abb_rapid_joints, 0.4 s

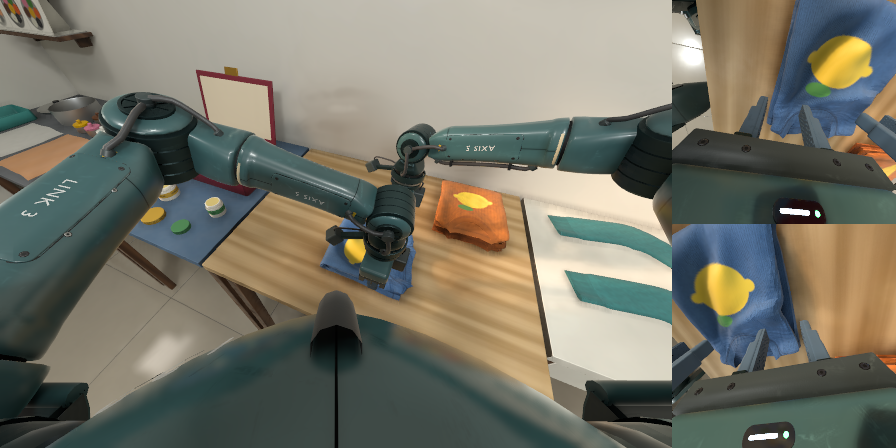R joints 95 32 -111 88 -78 74 -13, 484 -145 860, -11 4 -99, 91 -41 -12, 45. L joints 94 0 -106 102 -97 72 -9, 343 -86 861, 11 -5 -99, 91 -39 12, 45. Torso joints 363. Base. Head 0 49. Camera 107 0 1289, 66 0 -75, 0 -100 0
T_ROB_R: MoveAbsJ [95.4,31.5,-111.0,87.6,-77.6,73.8,-13.5], vmax, fine, tool0;
T_ROB_R: g_MoveTo 44.8;
T_ROB_L: MoveAbsJ [93.6,0.2,-106.0,102.5,-96.9,72.1,-9.4], vmax, fine, tool0;
T_ROB_L: g_MoveTo 44.8;
Set_torso [363.4];
Set_base [0.0,0.0,0.0];
Set_head [0.1,48.8];

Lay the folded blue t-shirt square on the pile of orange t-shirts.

T_ROB_R: MoveAbsJ [94.8,31.4,-111.4,87.9,-78.3,73.2,-13.0], vmax, fine, tool0;
T_ROB_R: g_MoveTo 49.3;
T_ROB_L: MoveAbsJ [92.9,0.0,-106.7,102.0,-97.7,71.5,-9.5], vmax, fine, tool0;
T_ROB_L: g_MoveTo 46.6;
Set_base [0.1,0.2,0.0];
